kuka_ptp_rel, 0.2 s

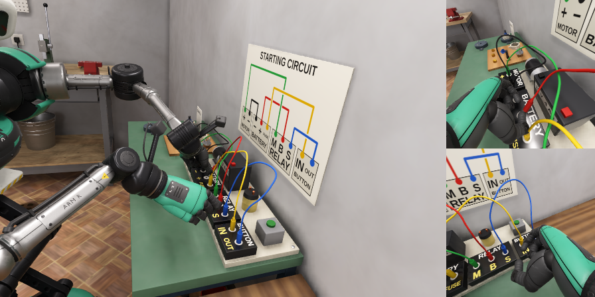R joints 72 43 -68 112 31 -64 111, 593 -42 101, 30 61 -74, 90 -44 0, 8, tips 18 30 106, 18 64 108, 6 43 74, -10 40 66, -21 39 60. L joints 103 23 -103 81 -119 109 -8, 606 183 67, 46 13 -88, 29 -96 1, 9, tips 16 -30 107, 18 -65 108, 6 -43 74, -10 -40 66, -22 -40 59. Torso joints 216. Base. Camera 587 -563 482, 7 91 -41, 100 -3 9

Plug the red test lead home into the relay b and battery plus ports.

R: PTP_REL {A1 -0.06, A2 -0.06, A3 -0.06, A4 -0.13, A5 -0.05, A6 0.09, A7 0.00}
R: GRIP(8.6)
L: PTP_REL {A1 1.56, A2 -3.47, A3 -1.83, A4 -9.13, A5 7.94, A6 -0.11, A7 -5.10}
L: GRIP(9.4)
SET_base({forward -0.3, left 0.0, turn_left 0.03})
